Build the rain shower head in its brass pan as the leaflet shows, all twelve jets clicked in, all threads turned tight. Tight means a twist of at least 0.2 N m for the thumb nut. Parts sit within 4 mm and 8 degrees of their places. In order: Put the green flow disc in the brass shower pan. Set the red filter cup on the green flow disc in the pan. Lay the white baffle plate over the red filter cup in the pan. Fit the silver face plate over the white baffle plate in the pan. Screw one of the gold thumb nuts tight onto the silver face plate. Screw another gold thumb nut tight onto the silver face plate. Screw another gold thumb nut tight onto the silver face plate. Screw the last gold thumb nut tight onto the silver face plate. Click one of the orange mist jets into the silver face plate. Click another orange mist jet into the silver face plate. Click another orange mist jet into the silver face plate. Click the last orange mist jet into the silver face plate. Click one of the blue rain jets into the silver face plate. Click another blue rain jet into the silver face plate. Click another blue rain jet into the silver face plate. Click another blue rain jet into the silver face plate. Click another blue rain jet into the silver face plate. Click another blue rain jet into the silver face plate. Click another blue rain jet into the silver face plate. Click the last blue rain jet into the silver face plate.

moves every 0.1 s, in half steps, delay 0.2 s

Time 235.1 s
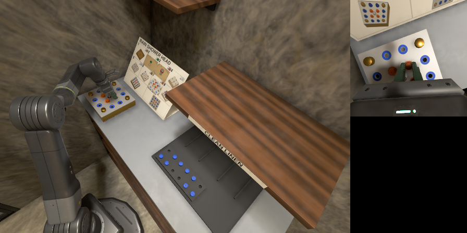C552 R432685423527595513545500411018e413603327

hold
hold
hold
hold
hold
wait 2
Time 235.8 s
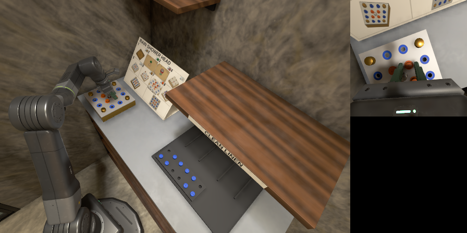C552 R432684423527595513545500411030e413603326

R501484496
R505468491
R529470469502498501500
R556482443500494503500
R577492421499494502500
R586496413499494502500
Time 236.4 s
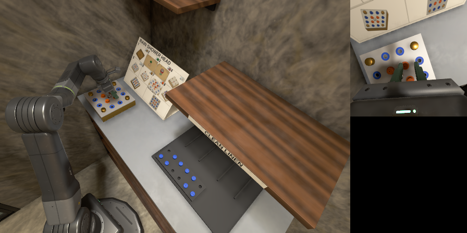C552 R436680419526596514546500411030e414601323

R590498409499494502500
R592498407497492503500
R590500409497492503500
R589500410499494502500
R589498410497494500500
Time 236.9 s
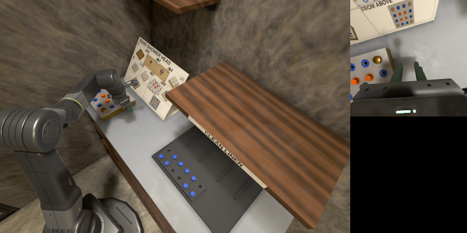C552 R457679398523596514552500414030e424591306

R590498409497494500500
R590498409499494502500
R590498409499492502500
R589498410497492500500
R589500410497494500500
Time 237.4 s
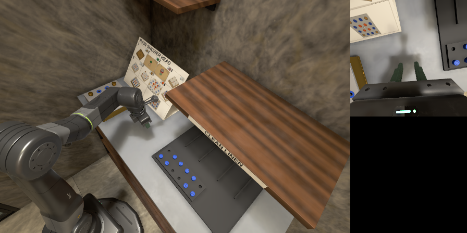C552 R484680372520597514557500418030e430587291

R589498410499494502500
R589500410499494502500
R584508416497494500500
R576514426497494500500
R559518443
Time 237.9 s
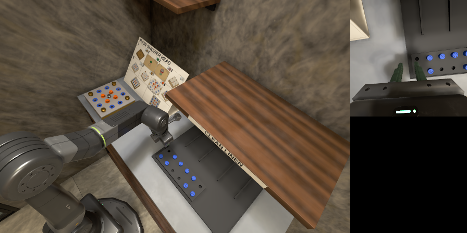C552 R508680348518597515563501422030e434585283

R541516461500498500500
R518508481500498500500
hold
R498500499
hold
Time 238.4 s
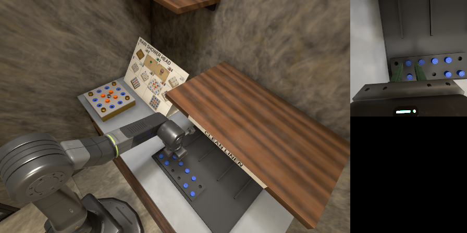C552 R519683337516598515565501424030e440586282

hold
hold
R497498500
R496500502
hold
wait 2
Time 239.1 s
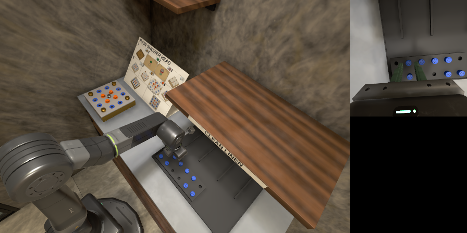C552 R519684337516598515565500424030e440586282

R498516499
R498532499
R500538497
R500532497
R498522499
R499514502
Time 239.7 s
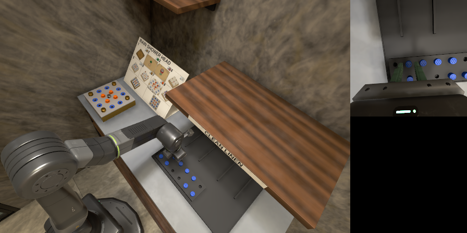C552 R519688337516598515565500424030e442587284

hold
R498502499
R498498499500500500470
hold
hold
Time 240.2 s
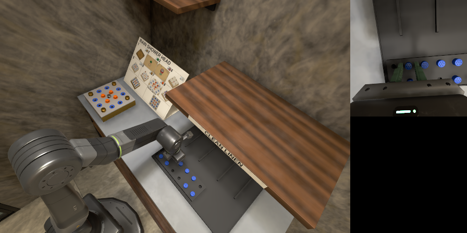C552 R519693337516598515565500424030e443587286

hold
hold
hold
hold
hold
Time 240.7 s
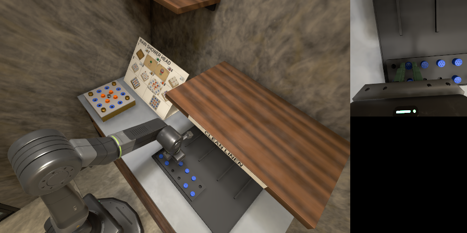C552 R519693337516598515565500424018e443587286

R498482499
R496462502500498500500
R479438519500492500500
R458426540497486500500
R432442565497482500500
R413470587499480502500
R403490596502478501500
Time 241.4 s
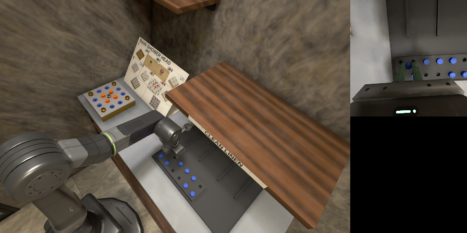C552 R515681341516598515569500428018e438586282

R402498598502478501500
R402500598500478503500
R400502599500480503500
R402502598502480501500
R402500598502478501500
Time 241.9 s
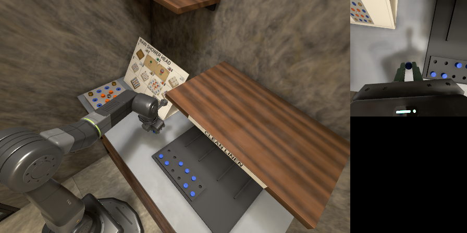C552 R490677366512598516582499443018e432586287

R402500598502478501500
R402502598502480501500
R402500598502480501500
R403500599502478501500
R403500599502478501500
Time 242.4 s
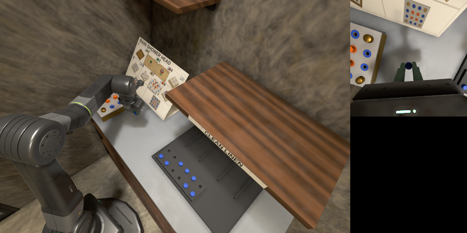C552 R464677392509598518591500459018e428589300

R402500598502478501500
R402500598503480500500
R403500596503480500500
R406498593502480501500
R409500588502480501500
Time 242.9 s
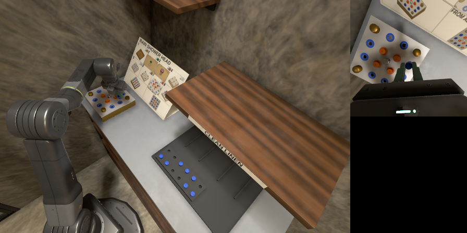C552 R438677419505598520597500477018e420598319

R425506573503482500500
R448512553503486500500
R474516528
R492520506
R500512497
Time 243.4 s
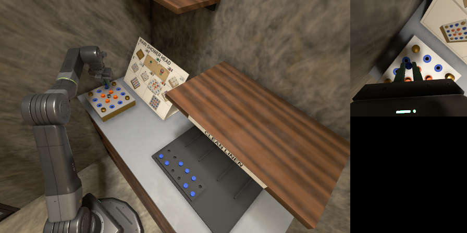C552 R416679440502598521600499494018e412611336

hold
hold
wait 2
R504496495
hold
hold
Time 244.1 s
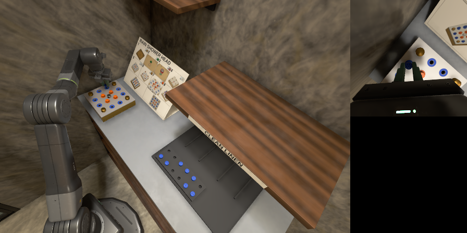C552 R415682442501598522600500494018e411612337

hold
R500502497
R500504497
R500508497
R500510497
R500510497
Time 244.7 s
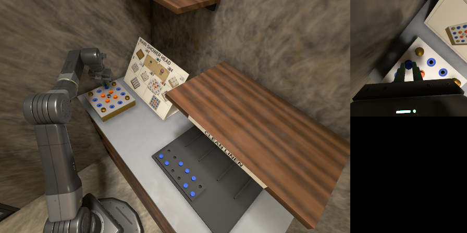C552 R415683441501598521600500494018e411612337

R500508497
R500504497
hold
hold
R500508497
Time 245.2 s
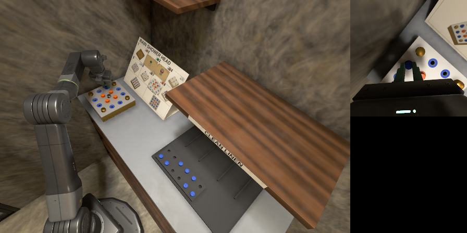C552 R415685441501598522600500494018e411612337

R500516497
R500520497
R500524497
R500524497
R500522497
R500508497
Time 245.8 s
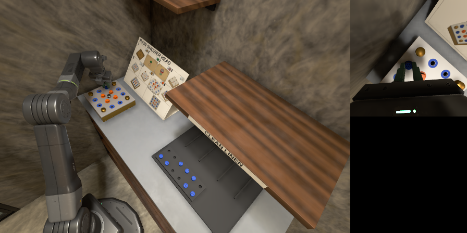C552 R415685441502597523600500494018e411612337

R500496497
R500494497
hold
hold
R500494497502500501512
hold
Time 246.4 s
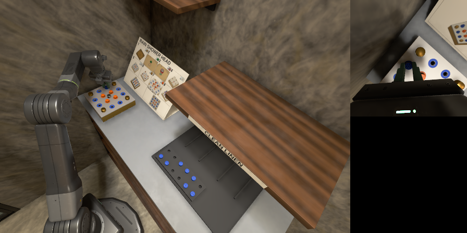C552 R415685441501598521600500494018e411612337

hold
hold
hold
hold
hold
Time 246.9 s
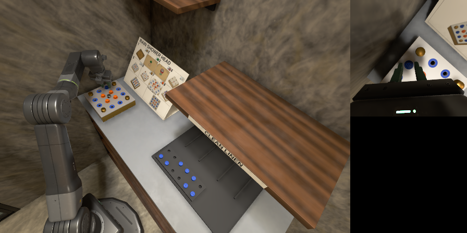C552 R415685441501598522600500494030e411612337

hold
R500482497
R505468491
R531470466500506500500
R560484438498512499500
R581490417500516500500
R590496406499520502500
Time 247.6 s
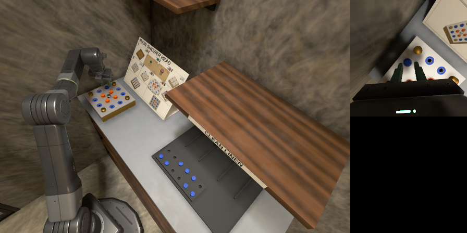C552 R418681439501598522600500493030e413609334

R594498401497520500500
R593500403498520499500
R593498403498520499500
R594496401498520499500
R594498401498518499500
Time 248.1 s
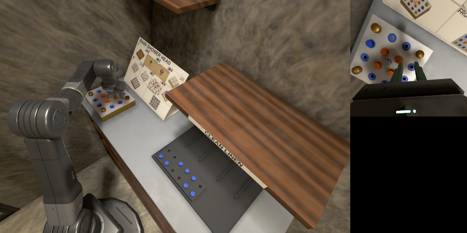C552 R441680415505598520597500476030e422596316

R593498403500518500500
R594498404500520500500
R594498404498520499500
R593500403498520499500
R593500403498520499500
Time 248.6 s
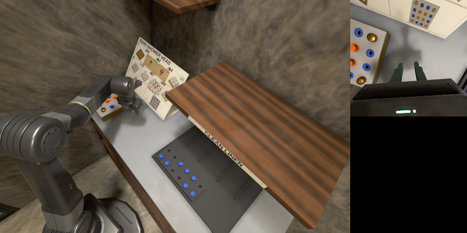C552 R467680389508598519591501459030e429589298

R594498404498520499500
R594498404500520500500
R594498404500520500500
R594498404498520499500
R594500404500518497500
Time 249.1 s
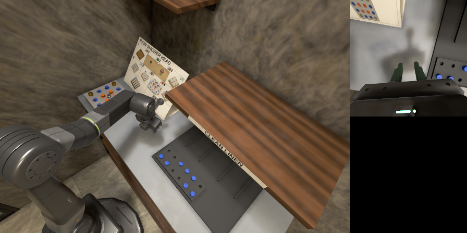C552 R492680364511598517582501443030e433586286

R593500406500518497500
R589506410500520497500
R581512417498518499500
R563516435500514500500
R543516458501510498500
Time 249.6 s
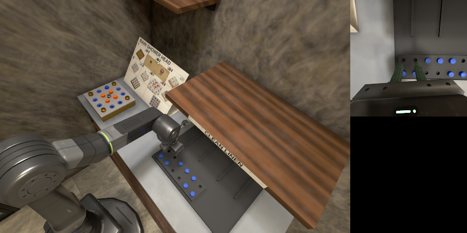C552 R516680339515598515571500429030e438586281

R522510480
hold
hold
R497500500
R497502500
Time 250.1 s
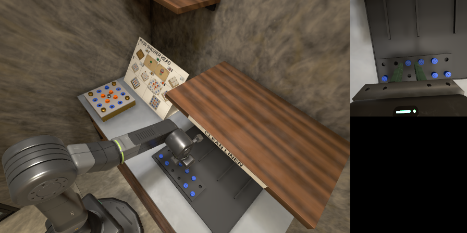C552 R527683328516598515565501424030e443586281

R496518502
R496534502
R496538502
R497532500
R498522499
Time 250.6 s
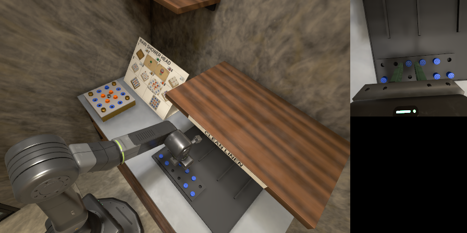C552 R526687329517598515565500424030e444587282

R500514500
R498506499
hold
hold
R498498499500500500470
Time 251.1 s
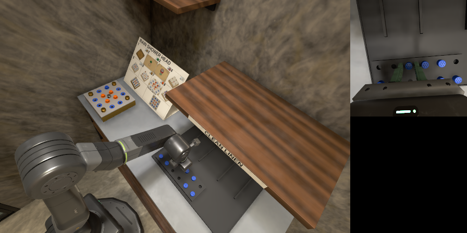C552 R526693329517598515565500424030e446588284

hold
hold
hold
hold
hold
hold
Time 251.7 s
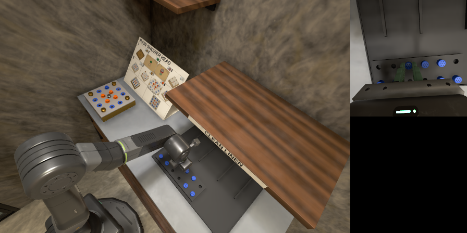C552 R526693329517598515565500424018e446588284

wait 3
R496500502
hold
hold
R497482500
R495462503
R476438519500496500500
R455428538499490502500
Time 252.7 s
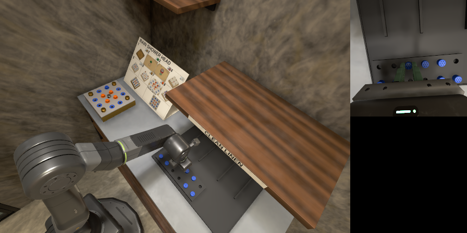C552 R526692329517598514565500424018e445587284

R428444560499488502500
R410470578500488500500
R398490586500486500500
R397496588500486500500
R395500590502488501500
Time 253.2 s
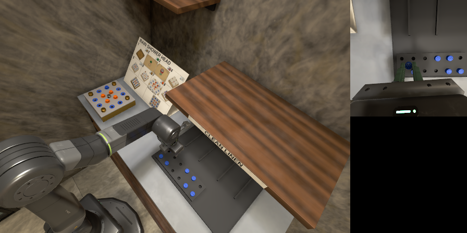C552 R512678341515598515571500429018e435585280

R395502590502488501500
R397502588502486501500
R397500588500486503500
R397500588500486503500
R398500589502486501500
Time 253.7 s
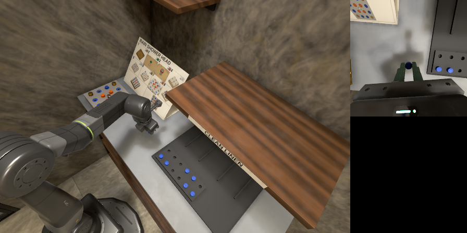C552 R484678365514598516579499439018e429585284

R398500589502488501500
R398500589502488501500
R397502588502486501500
R397502588502486501500
R398500589502488501500
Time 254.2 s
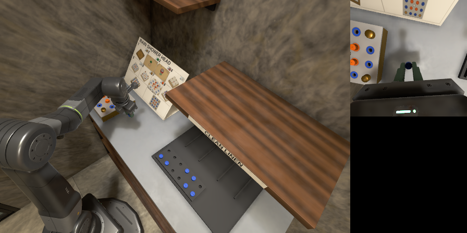C552 R457678389511598518586500448018e425588296

R398500589502488501500
R398500589502486501500
R399500588501486498500
R401498586501488498500
R403500580502488501500
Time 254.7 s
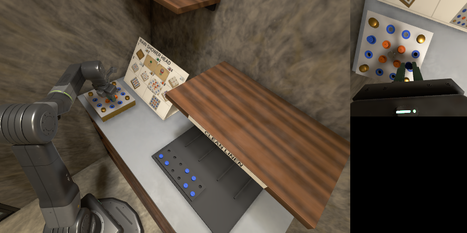C552 R429678413509598519591500459018e417595313

R422506565502488501500
R446512546502492501500
R472516524502496501500
R492520506
R501512498
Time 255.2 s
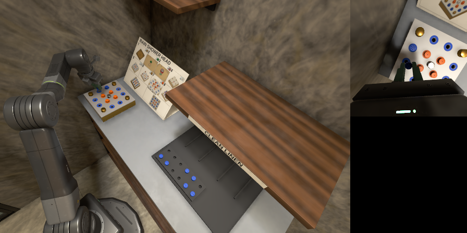C552 R407680432507598520595499468018e407606329

hold
hold
hold
R500498497
R501498496
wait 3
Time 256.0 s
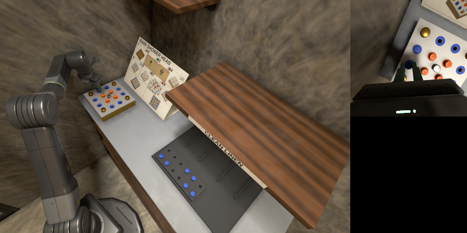C552 R405683433507598520595500469018e406607331

R503496497
R504496495
R504498495
R503500497
R500504497
R500510497
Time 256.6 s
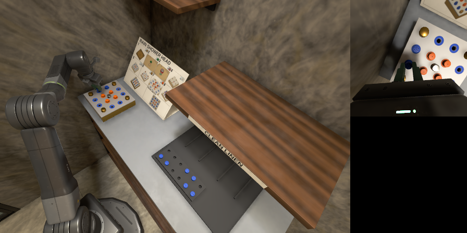C552 R406682433507598520595500469018e407607330

R500512497
R501510498
hold
hold
hold
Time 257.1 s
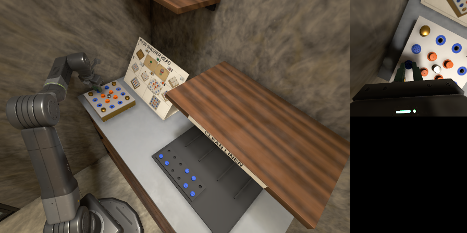C552 R406685433507598520595500469018e406607331

R500506497
R500514497
R500518497
R500522497
R501522498
R501520498
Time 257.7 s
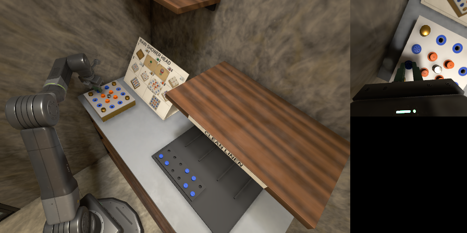C552 R406686433507597522595500469018e406607331

R501508498
R501494498
R501492498
hold
hold
R501492498503500500511
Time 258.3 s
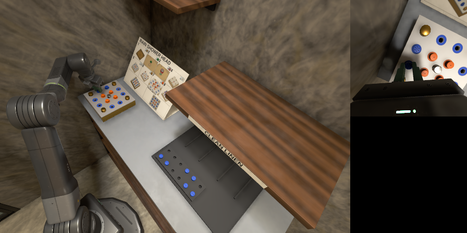C552 R406686433507598520595500469018e406607331

hold
hold
hold
hold
hold
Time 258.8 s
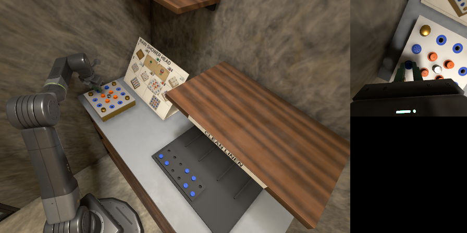C552 R406685433507598521595500469022e406607331

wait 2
R500484497
R505472491
R528474466499504502500
R558486441495510503500
R579492423495514503500
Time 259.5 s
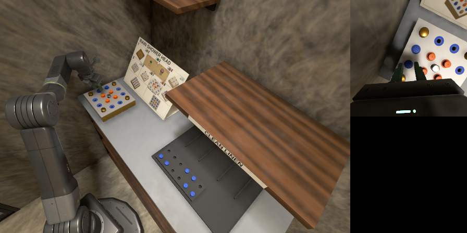C552 R407682433507597521595500469029e407606329

R587496413496514505500
R589498408496514505500
R589498408495514503500
R590498409495514503500
R590498409495514503500
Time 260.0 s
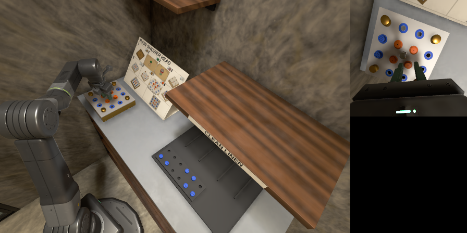C552 R426680413505598517591502459029e416596315

R590500409495514503500
R589498410495514503500
R590498409493516502500
R590498409493516502500
R590500409493514502500
